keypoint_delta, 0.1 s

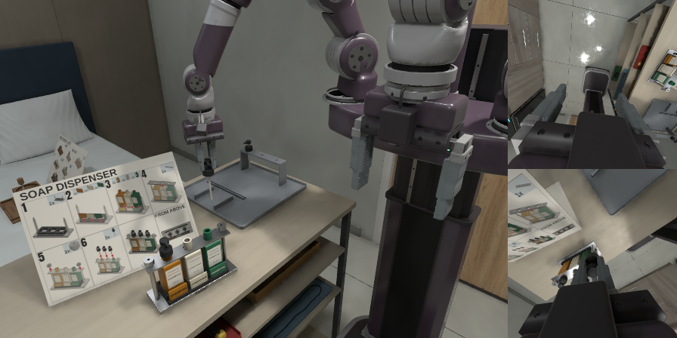R -141 405 833, 0 100 2, 95 -1 32, 20. L 170 228 374, 0 100 0, -72 0 70, 94. Base. Camera 692, -2 45 89, 100 4 0

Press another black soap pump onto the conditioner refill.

R477494438521500498480501491 L500500500500500500500500500 B500500500
